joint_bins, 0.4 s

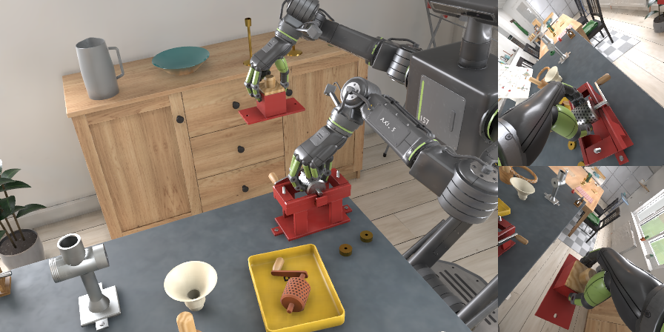R joints 114 50 -77 108 83 -96 57, 470 -203 225, 0 0 -100, 100 0 0, 52, tips 15 11 124, 24 79 125, 6 79 125, -10 43 56, -22 42 51. L joints 98 29 -77 111 65 -96 76, 482 60 121, 1 0 -100, -100 1 -1, 41, tips 16 -18 124, 24 -74 125, 6 -74 125, -10 -43 56, -22 -42 51. Torso joints 323. Base. Camera 870 861 779, -24 -79 -56, -93 35 -8

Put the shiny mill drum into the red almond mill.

128 128 128 128 128 128 128 100 128 128 128 128 128 128 128 128 128 128 128 128 128 128 128 125 129 126 130 124 130 130 70 127 128 128 128 128 128 128 128 128 128 128 128 128 128 128 128 128 128 128
